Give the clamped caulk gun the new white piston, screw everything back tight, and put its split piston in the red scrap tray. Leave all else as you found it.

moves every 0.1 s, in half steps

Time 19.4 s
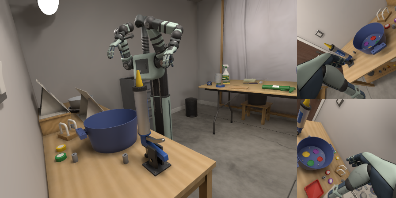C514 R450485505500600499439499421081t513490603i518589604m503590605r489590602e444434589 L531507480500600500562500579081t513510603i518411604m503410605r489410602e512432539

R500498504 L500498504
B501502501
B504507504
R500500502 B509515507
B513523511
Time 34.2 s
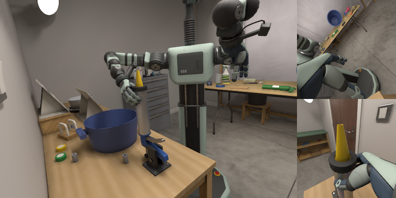C514 R491534397573565479473500404046t513514604i518572605m503573605r489570602e442487497 L575517369500600500429500430081t513511603i520411604m505411605r492466556e594458413

hold
Rt503534489i499479497m500487498r500494499
Re502490494
Rt503534488e505474490
R502498502e507468488
Re507468490
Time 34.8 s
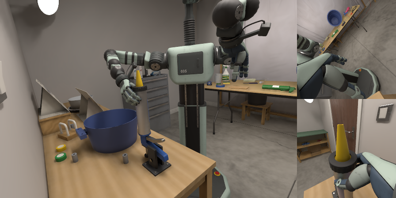C514 R491534397573565479473500404045t513514604i518571605m503572605r489570602e443483497 L575517369500600500429500430081t513511603i520411604m505411605r492466556e594458413

Re509468485
R502498500500486500500e511466475
R500498498500452500500
R502498496500424498500
R504496494500412498500
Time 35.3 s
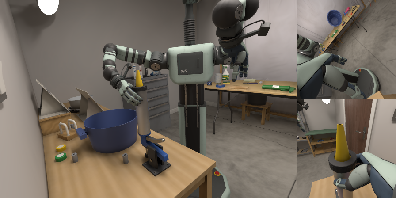C514 R491534397576565502503500400045t515514605i517571605m503572605r489568601e446476487 L575517370500600500429500430081t513511603i520411604m505411605r492466556e594458413

R506496496502408500500
R508496496502410500500
R508496498502410500500
R510496497500410498500
R510498499500422498500t501535488r501495500
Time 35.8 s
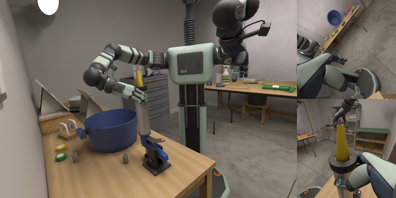C514 R491534396550565558576500435045t513513605i517570605m503572605r489569602e458483455 L575517369500600500429500430081t513511603i520411604m505411605r492466556e594457413

R508498504502458500500
R506496506502486500500
hold
hold
Rt500522495i500488499m501493499r501497500
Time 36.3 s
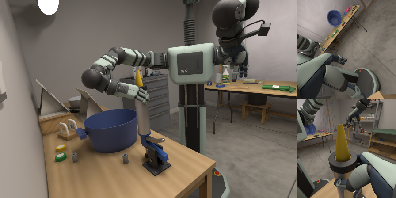C514 R491534396538564567587499451045t513513605i517570605m503572605r489569602e463487448 L575517369500600500429500430081t513511603i520411604m505411605r492466556e594457414

R506498506500504502500t500504500i500498500m500499500r500499500
Rt500499500i500501500m500501500r500501500
R504498506500504500500
R504498506502504500500t500501500i500501500m500501500r500502500
R502498506502512500500t501500500i500501500m500501500
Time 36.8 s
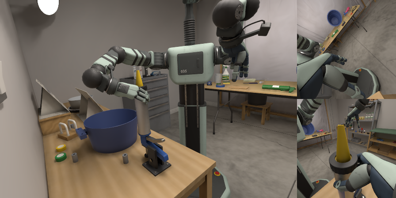C514 R491534397539564566586500449050t512510605i517572605m503573605r489571602e462486449 L575517369500600500429500430081t513511603i520411604m505411605r492466556e594457414

R500498506500546500500t501497500i500504500m500504500r500504500
R496498508500580500500t501492499i500507500m500507500r500507500
R497496512500596500500t500488499i500510500m500510500r501510500
R499496512500600500500t500489500i500509500m501511500r501510500
R501498510500600502500t500491500i500509499m501510500r501509500
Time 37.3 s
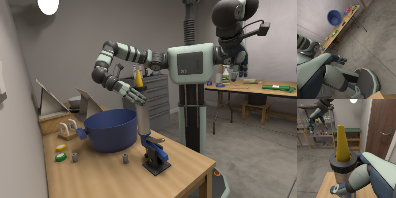C514 R491533397574564520525500403075t513497604i517584605m503586605r489583602e450475474 L575517370500600500429500430081t513511603i520411604m505411605r492466556e594457414

R502500508500600502500
R504500508500596502500t500498500i500502500m500501500r500502500
R504500508500594502500i500499500r500499500
R504500508500590502500i500498501m500498500
R506500508500584502500i500499500m500497500
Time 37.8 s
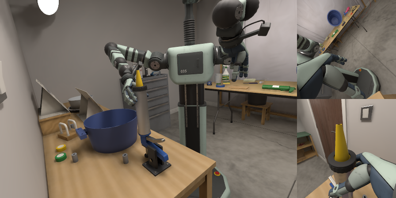C514 R491534397563564456442501419080t513494604i517585606m503588605r490585602e446474496 L575517370500600500429500430081t513511603i520411604m505411605r492466556e594458413

R506498506500572504500m500497500
R506498502500552502500
R506498502500540502500
R504502504500536502500m500499500e591420403
R504500502500536502500
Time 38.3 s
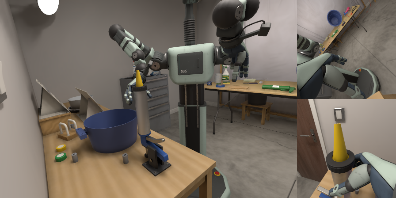C514 R491534397537565433413500451079t513494604i517585605m503585605r490585602e461454476 L575517369500600500429500430081t513511603i520411604m505411605r492466556e594458413

R506498502500536500500
R508498500500538500500
R506498500500542500500
R506498500500544502500
R504498502500544502500e612510453
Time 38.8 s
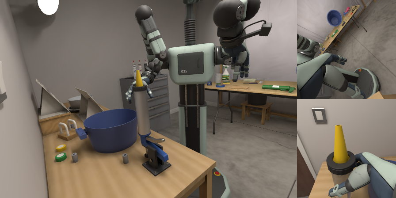C514 R491533396511565425401500485079t513494604i517585605m503585605r490585602e502442453 L576517369500600500429500430081t513511603i520411604m505411605r492466556e594458413

R504500502500550500500
R504500502500572500500
R508500502500582502500
R510500501500552502500
R504500502500518500500
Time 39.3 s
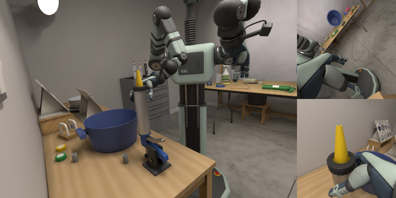C514 R492533396472565429407499536079t513494604i517585605m503585605r490585602e523448446 L576517369500600500429500430081t513511603i520411604m505411605r492466556e594458413

hold
R496500504
hold
hold
R502500502
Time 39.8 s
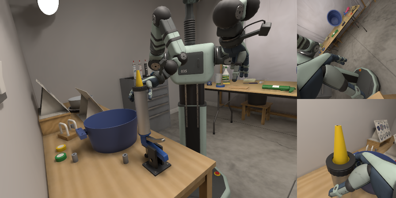C514 R491533397472565429407500537079t513494604i517585605m503585605r490585602e523448446 L575517369500600500429500430081t513511603i520411604m505411605r492466556e594458413

R500502502
hold
hold
Rt500501500i500499500
Rt500505500i500495500m500496500r500496500
Rt500506500i500494500m500495500r500495500
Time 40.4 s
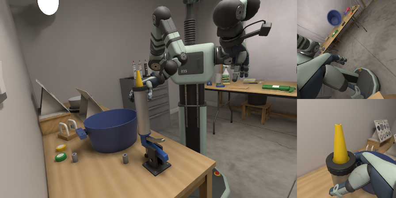C514 R491534397472565429407500537073t513497604i517582605m503583605r490583602e523448445 L575517369500600500429500430081t513511603i520411604m505411605r492466556e594458413

Rt500506500i500495500m500495500r500495500
Rt500506500i500495500m500495500r500495500
Rt500506500i500495500m500495500r500495500
Rt500506500i500495500m500495500r500495500
Rt500506500i500495500m500495500r500495500
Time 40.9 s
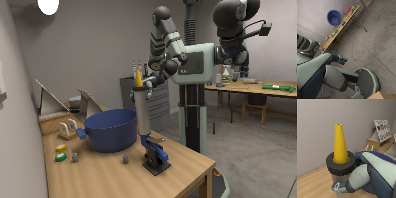C514 R491534397472565429407500536057t513505604i517574605m503575605r490575602e523448445 L575517369500600500429500430081t513511603i520411604m505411605r492466556e594458413

Rt499500500i500495500m500495500r500495500
Ri500495500m500495500r500495500
Rt500499500i500495500m500495500r500495500
Ri500495500m500495500r500495500
Ri500495500m500495500r500495500
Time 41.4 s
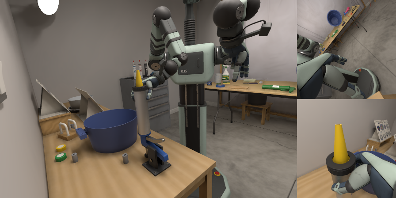C514 R491534397472565429407500537051t513503604i517566605m504567605r490567602e523448445 L575517369500600500429500430081t513511603i520411604m505411605r492466556e594458413

Ri500495500m500495500r500495500
Rt500503500i500499500m499500500r500495500
Rt500512500i500496499m500499499
Rt501521499i500492499m500496499
Rt501524498i500488498m500494499r500497499
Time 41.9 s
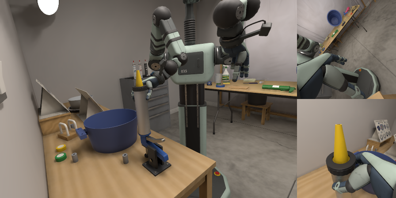C514 R491534397472565429407500537047t513506605i517565605m503566605r490563602e523448445 L575517369500600500429500430081t513511603i520411604m505411605r492466556e594458413

hold
R498498504500474500500t501523497i500486498m500492499r500496499
R496500502500434498500e439476520
R496500504500422498500t500522497m501492498r500497500
R498500504500438498500i499486497
